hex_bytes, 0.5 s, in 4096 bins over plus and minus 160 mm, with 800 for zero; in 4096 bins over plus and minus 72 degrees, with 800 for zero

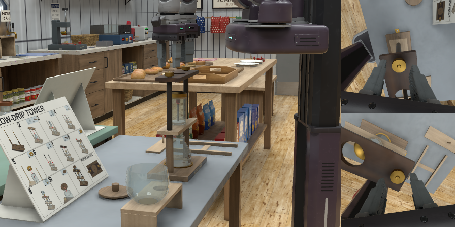R 55 151 1898, 0 100 0, -33 0 95, 44. L -6 150 1700, 0 100 0, -81 0 59, 44. Base. Camera 527, 0 18 98, 100 1 0

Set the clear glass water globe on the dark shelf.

823AA05CE7F38035C8872B316BA7347E37F768D88A800800800
